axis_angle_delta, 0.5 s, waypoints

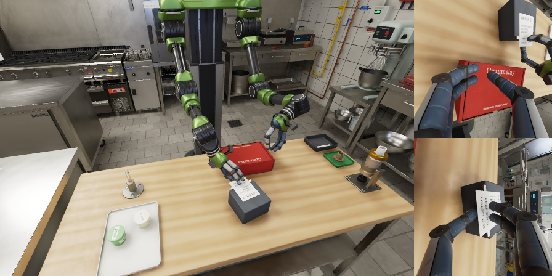R 826 -61 79, 69 53 -50, 51 13 85, 19, tips 0 -18 146, 12 18 146, -12 18 147. L 715 134 133, 37 -40 -84, 4 -89 45, 14, tips 0 16 146, 12 -15 147, -12 -16 147. Base. Camera 1319 -283 672, -80 16 -58, 20 98 -1

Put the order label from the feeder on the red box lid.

right position: 0.1 0.1 0.0; gripper: 0.3; thumb: 0.0 0.9 0.0; index: 0.0 -0.7 0.0; middle: 0.0 -0.9 0.0
left position: 0.0 0.0 0.0; rotation: 0.50 -0.87 -0.04 0.1; gripper: 1.4; thumb: 0.0 0.0 0.0; index: 0.0 0.0 0.0; middle: 0.0 0.0 0.0
base: 0.0 0.0 0.0
